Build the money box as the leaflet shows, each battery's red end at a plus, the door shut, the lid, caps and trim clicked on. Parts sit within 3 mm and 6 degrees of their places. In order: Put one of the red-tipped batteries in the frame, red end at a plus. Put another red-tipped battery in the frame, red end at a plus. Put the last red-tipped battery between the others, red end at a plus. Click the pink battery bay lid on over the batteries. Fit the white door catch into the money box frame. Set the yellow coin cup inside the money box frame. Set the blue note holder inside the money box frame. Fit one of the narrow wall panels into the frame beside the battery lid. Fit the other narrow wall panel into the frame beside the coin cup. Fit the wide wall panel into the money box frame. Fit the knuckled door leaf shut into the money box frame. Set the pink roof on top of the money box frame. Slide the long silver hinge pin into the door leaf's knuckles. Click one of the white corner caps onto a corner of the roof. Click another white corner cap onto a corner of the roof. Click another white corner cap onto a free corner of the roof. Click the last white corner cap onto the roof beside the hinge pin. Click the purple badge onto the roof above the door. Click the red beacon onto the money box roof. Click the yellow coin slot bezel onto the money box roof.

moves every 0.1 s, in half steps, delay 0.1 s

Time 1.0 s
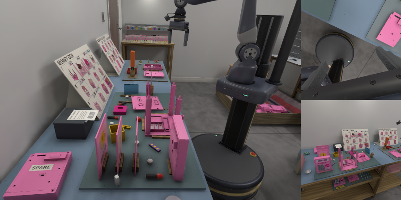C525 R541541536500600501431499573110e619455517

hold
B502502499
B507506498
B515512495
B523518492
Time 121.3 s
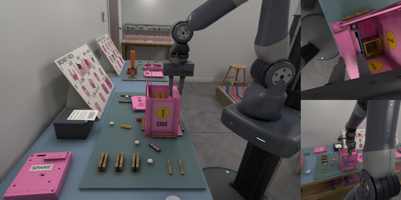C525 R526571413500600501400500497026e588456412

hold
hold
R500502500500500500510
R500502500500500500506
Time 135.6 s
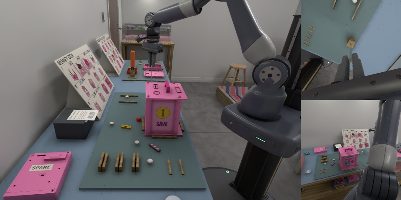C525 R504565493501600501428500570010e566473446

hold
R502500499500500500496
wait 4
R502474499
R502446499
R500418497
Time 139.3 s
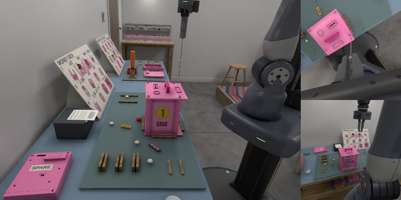C525 R530518430500600501524499597009e612452412

R500508503498500501500
R501512502
R500518500
R500520500
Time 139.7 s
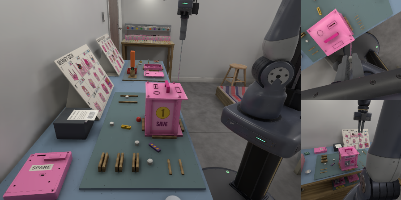C525 R530520430500600500524500597009e612452412

R500520500
R501520502
R500518500
R500510500
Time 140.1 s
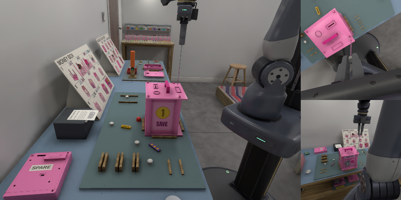C525 R530525430500600500524500597009e611452412

R500504500
hold
hold
R500522500
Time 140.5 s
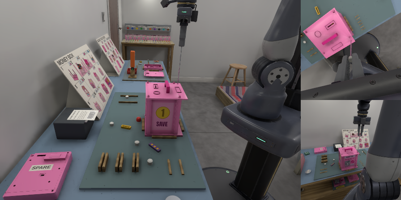C525 R530526430500600500524500597009e611452412

R500546500
R500560500
R500566500
R500568500
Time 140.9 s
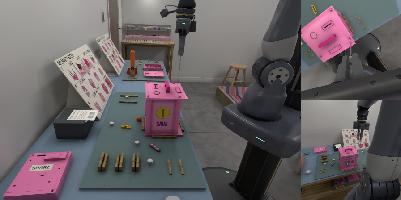C525 R530536430500600500524500597009e609452412

R500568500
R500570500
R500570500
R500566500
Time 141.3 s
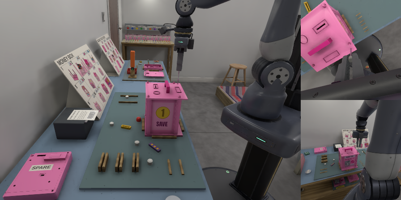C525 R530552430500600500523500597009e603453414

R501562502
R501548502
R500530500
R500514500
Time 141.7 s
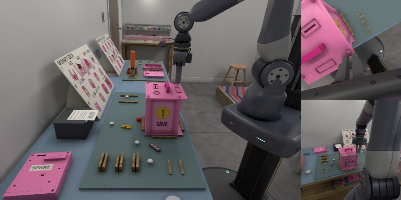C525 R530564430500600500523500597009e596454415

hold
hold
R502500499500500500510
R502500499500500500507
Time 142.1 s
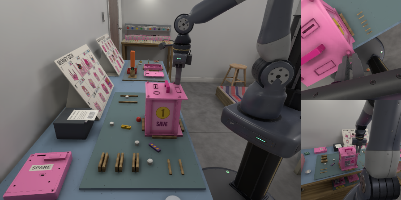C525 R530565430500600500523500597010e595454416

hold
hold
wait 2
R500474500500500500503
R494450495500498500515
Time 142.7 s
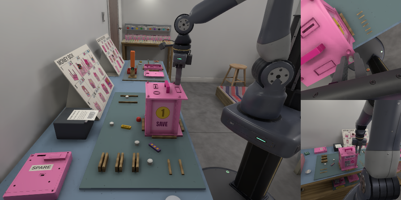C525 R530565430500600500523500597016e595454416

R477448473500490500500
R457458447500484500500
R444476430500480500500
R438492422500476500500
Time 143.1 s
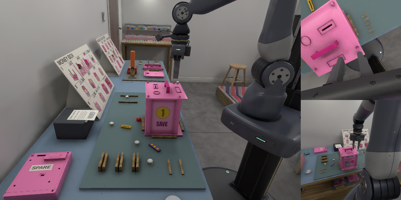C525 R525555424500600500517500599031e597454414

R436500423500476500500
R438500422500476500500
R436500420500476500500
R436500420500476500500
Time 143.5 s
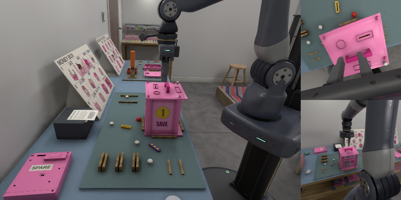C525 R511554407500600501499499600031e586456410

R436504423497476500500
R438510426497478500500
R445530431498480501500
R456550443498482501500
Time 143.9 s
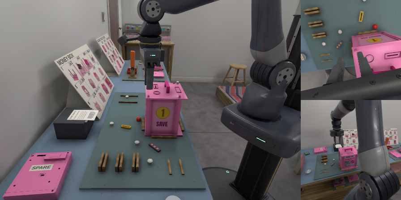C525 R497555390500600501481499598031e573462404

R470566465500488500500
R483578481501494502500
R494582492
R502582499498500501500
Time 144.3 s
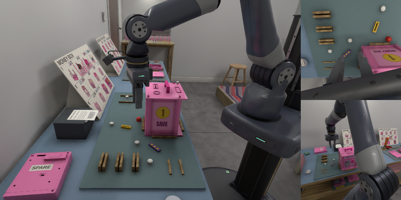C525 R489569381500600501472499596031e561470398

R501582502
R501578502
R501566502
R503550500
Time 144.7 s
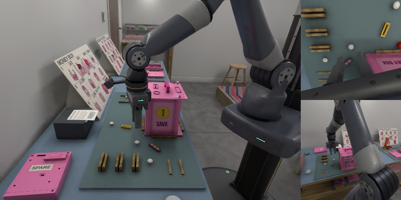C525 R489587380500600501472499596031e554476396

R503524500
R501506502
hold
R501498502
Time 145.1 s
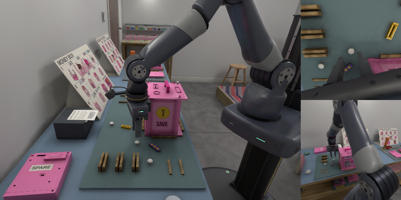C525 R489594380500600501472499596031e551479395

hold
hold
R503498500
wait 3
R501516502
R501532502
R501542502
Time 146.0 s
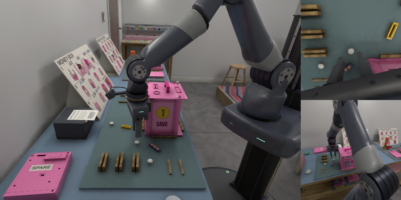C525 R490595380500600501472499596031e550480395

R502540503
R501536502
R501528502
R500514500
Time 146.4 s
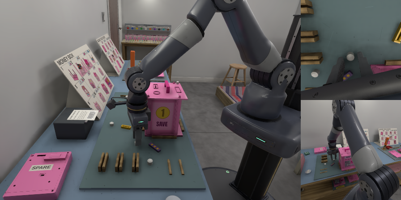C525 R490604381500600501472499596031e546484394

R503504500
hold
R501498502500500500479
hold
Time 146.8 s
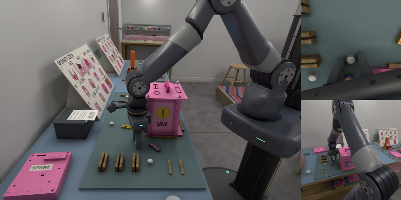C525 R490606380500600501472499596031e545485394

hold
hold
hold
hold
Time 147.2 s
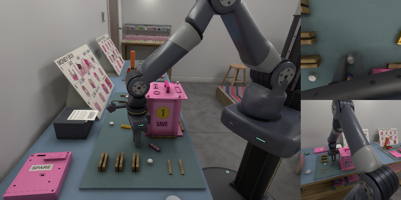C525 R490606380500600501472499596016e545485394

R503498500500500500493
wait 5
R501476502
R500448500
R501424502
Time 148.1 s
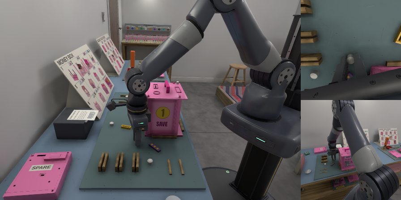C525 R490603380500600501472499596016e546484394

R501410502
R501400502
R500400500
R500400500
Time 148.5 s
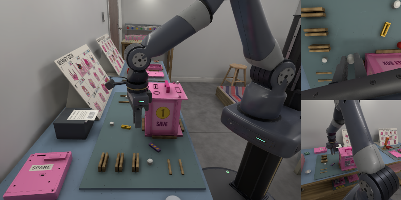C525 R490583381500600501472499596016e554475396

R504402505
R512406519
R524420537
R537442558
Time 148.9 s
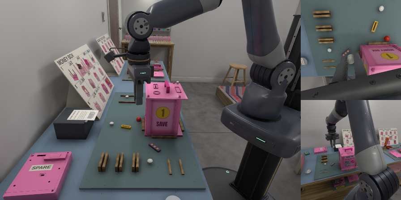C525 R491562383500600501472499596016e564468399

R544470567
R533502550
R518522527
R507520510
